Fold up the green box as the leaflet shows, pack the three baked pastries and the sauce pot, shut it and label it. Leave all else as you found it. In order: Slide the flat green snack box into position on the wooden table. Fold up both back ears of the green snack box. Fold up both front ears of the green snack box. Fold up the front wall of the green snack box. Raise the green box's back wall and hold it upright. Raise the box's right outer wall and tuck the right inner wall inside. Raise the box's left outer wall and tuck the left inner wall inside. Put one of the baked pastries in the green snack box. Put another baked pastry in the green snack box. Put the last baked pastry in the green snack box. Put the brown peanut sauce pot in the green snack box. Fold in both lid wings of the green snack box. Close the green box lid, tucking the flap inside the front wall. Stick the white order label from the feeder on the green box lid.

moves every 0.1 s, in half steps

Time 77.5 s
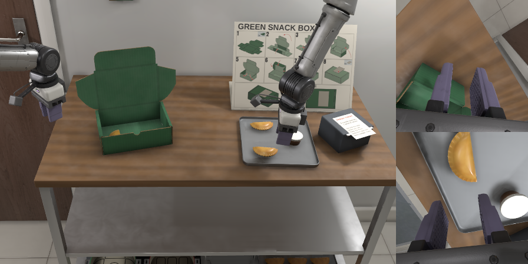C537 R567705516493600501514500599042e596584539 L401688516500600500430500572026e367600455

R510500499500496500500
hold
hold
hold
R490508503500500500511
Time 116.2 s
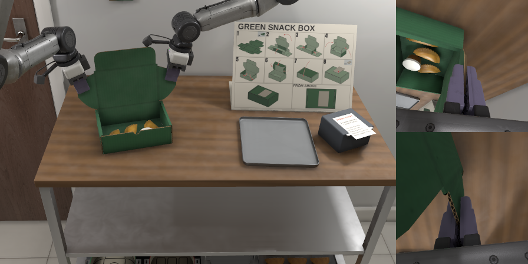C537 R482686566473596500493498600003e568615591 L417686548522597514454498589002e383622466

R500502467507566503500 L516502472510434500500e581488428
R498504467507572505500 L521504474511428498500e599486430
R494504468507576507500 L523504476511424498500
R492504468507576507500e489514388 L527504479511424496500
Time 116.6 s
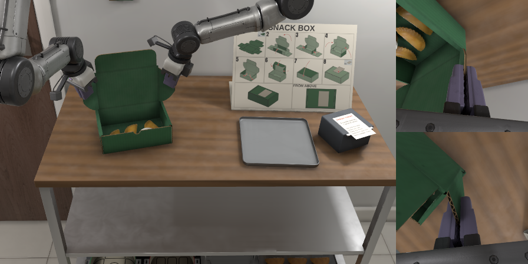C537 R482686559474595520545494589003e571618569 L421686542511595530415494552003e403619452

R488506469508576510500e479512388 L528506481513424494500
R483508472510576512500e471508386 L527508485517426495500
R483508472510574514500e464504389 L529508485518428493500
R482508476510568514500e460500401 L529508489518430491500
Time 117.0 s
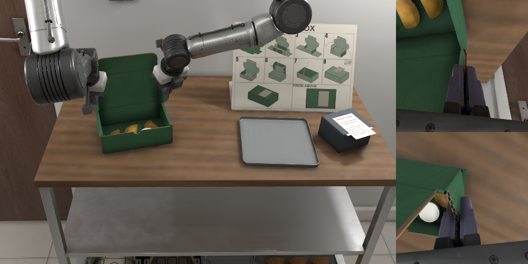C537 R479688554481590539585495552003e565620546 L427688539496590542400495500003e433613445

R484510479513562517500e459498415 L526510493522438492500
R486514479517552518500 L522514490526450493500
R492520478527532517500 L515520485535468499500
R501526476538512515500 L512526480542486506500
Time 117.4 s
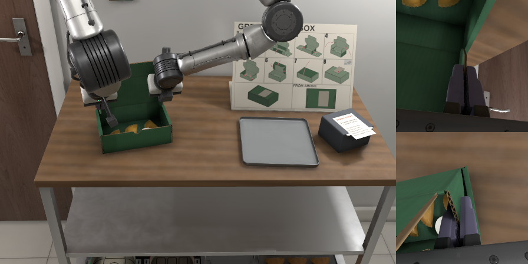C537 R477691549485579559597502523003e557619531 L431691536482579558405502469003e455605447

R507532477544502513500 L508532477547498511500
R506534479547498511500 L507534477548502515500
R505534483545496509500 L504534480544504515500
R504530489541498508500 L503530486538504513500
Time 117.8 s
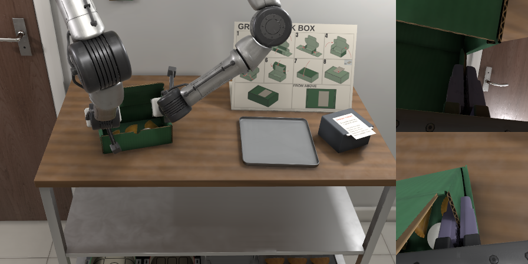C537 R478698545478553582597501525003e550622528 L432698532476553582404502471003e455606448

R501522494529498508500 L502524492529502510500
R500514498517500505500 L501514496517500505500
R500506498508500502500 L502506500
hold
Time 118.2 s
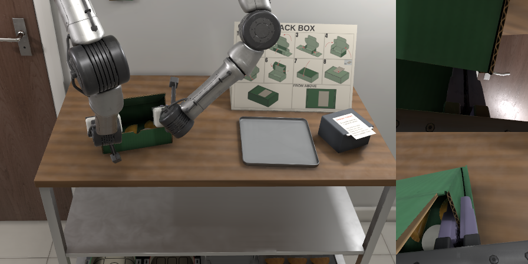C537 R478701544476543587597501526003e543625529 L432701531475542587404501472002e453610452

hold
L500500500500500500513
hold
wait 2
R500500500
